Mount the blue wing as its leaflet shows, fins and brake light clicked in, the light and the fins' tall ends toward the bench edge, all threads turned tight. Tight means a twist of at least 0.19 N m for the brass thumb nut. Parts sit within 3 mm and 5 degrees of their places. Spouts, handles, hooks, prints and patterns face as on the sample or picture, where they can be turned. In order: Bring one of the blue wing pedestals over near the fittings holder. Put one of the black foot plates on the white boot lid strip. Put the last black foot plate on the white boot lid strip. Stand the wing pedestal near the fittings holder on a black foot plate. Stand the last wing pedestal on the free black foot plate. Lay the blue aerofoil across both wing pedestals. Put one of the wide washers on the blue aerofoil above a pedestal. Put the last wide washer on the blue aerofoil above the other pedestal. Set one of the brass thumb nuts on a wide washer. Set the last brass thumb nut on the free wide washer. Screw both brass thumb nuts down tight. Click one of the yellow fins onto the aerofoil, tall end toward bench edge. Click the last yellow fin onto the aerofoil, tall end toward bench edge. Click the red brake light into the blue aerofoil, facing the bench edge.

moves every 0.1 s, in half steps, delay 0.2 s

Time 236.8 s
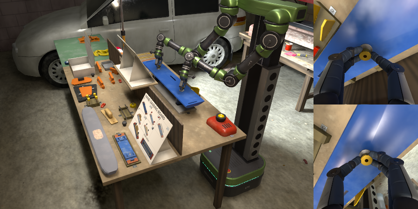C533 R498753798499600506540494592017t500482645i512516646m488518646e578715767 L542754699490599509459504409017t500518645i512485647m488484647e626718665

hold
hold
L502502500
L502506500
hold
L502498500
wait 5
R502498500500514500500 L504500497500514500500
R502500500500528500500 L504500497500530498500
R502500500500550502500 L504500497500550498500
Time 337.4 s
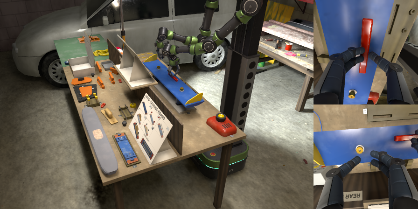C533 R502731794505600497543495410022t500479645i512519647m488519646e591694789 L529753753495600499591505542008t500515645i512490644m488490644e591674712

L511532502i500489506m500489506
Li500488506m500488507
Li500487506m500487507
Li500486507m500486507
Li500485507m500485507
Li500485507m500485507
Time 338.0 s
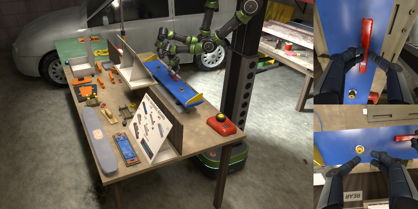C533 R503731794505600497543495410022t500479645i512519647m488519646e591694789 L529753753495600499591505542009t500515645i512489644m488489644e591674713

Li500484507m500484507
Rt500498500i500502499m500502500 Li500484507m500484507
R510498508t500490500i500511499m500510500 L506520501i500483507m500483507
R527496516t500488500i500513500m500513500 L506500501t500502500i500481506m500481507
R553490527t500490500 L506472499t500510500i500471504m500471505
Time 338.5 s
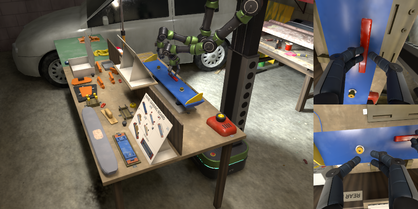C533 R503731795504600497543495410023t500479645i512519647m488519646e591694789 L529753753495600498591505542010t500515645i512488645m488488645e591674713

R577484535m500506500 L505440495502500502500t500517500i500462501m500462502
R597480542 L515430481506500511500t500515500i500476498m500469498
R607476542 L535438466511500527500i500500497m500498496
R600478537 L559462443512500536500t500504500i500511498m500512497
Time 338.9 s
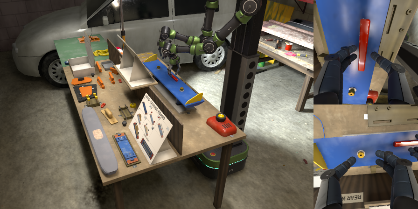C533 R509730798505600497543495410046t500468645i512531647m488531646e598695789 L530750753496600499591504541042t500523646i512464650m488465651e594676712

R582482528 L576476426511500543500i500512498m500515498
R552490519 L588482410507498539500i500507499
R526496510 L596484398504498534500
L599484390499498529500
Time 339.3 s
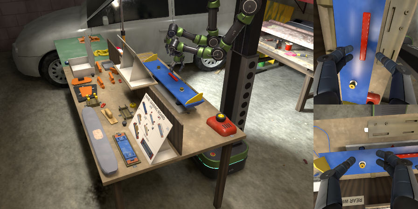C533 R524726805504600496543495410047t500467645i512532647m488532646e612694789 L536742746480598505589517542051t500533646i512464647m488464647e611687703

L602484387496498525500
L604482387494498523500
L605482389491498520500
L605482389489498516500
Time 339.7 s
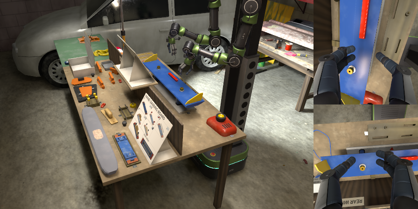C533 R527726806505600497543495410047t500467645i512532647m488532646e615693789 L550739730463593506584531543048t500533646i512468647m488468647e637694691

L605482389488498514500
L603484389490498512500
L601484389490498510500
L599484392489498508500
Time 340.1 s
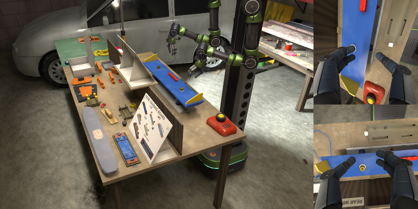C533 R527726806505600497543495410047t500467645i512532647m488532646e615693789 L566736711453588501580542542048t500533646i512468647m488468647e661693685

L597484394491498506500
L586486410
L567490430495498497500
L543494456
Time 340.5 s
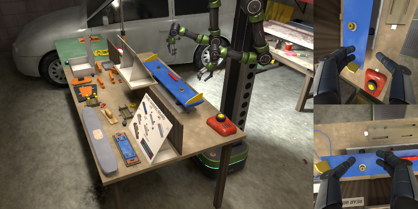C533 R527726806505600497543495410047t500467645i512532647m488532646e615693789 L582733693449586497578548541048t500533646i512468647m488468647e682687689

L522498476
hold
L503500495
hold
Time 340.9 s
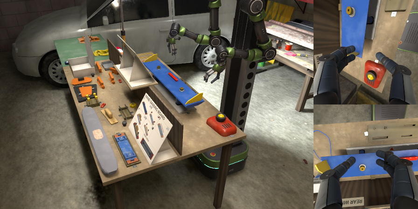C533 R527726806505600497543495410047t500467645i512532647m488532646e615693789 L591732684450586495578548540048t500533646i512468647m488468647e689683698

hold
hold
hold
R500500502
R500502502
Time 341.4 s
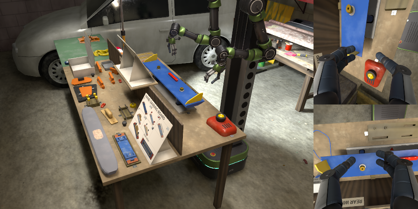C533 R527726806505600497543495410047t500467645i512532647m488532646e615693789 L591732684450586495578548540048t500533646i512468647m488468647e689683698

hold
hold
hold
hold
hold
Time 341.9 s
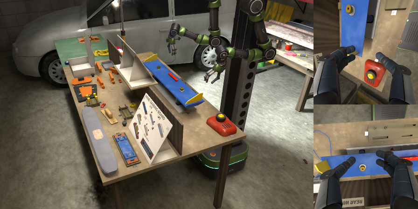C533 R527726806505600497543495410047t500467645i512532647m488532646e615693789 L591732684450586495578548540048t500533646i512468647m488468647e689683698

hold
hold
hold
hold
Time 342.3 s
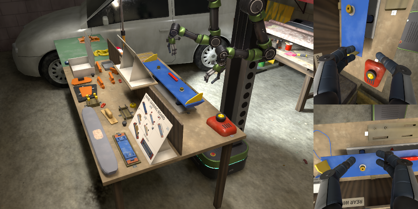C533 R527726806505600497543495410047t500467645i512532647m488532646e615693789 L591732684450586495578548540048t500533646i512468647m488468647e689683698

hold
hold
hold
hold
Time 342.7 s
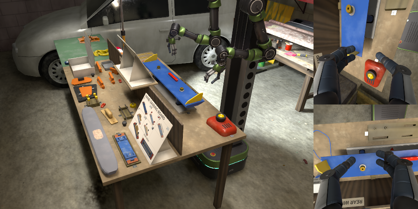C533 R527726806505600497543495410047t500467645i512532647m488532646e615693789 L591732684450586495578548540048t500533646i512468647m488468647e689683698

done
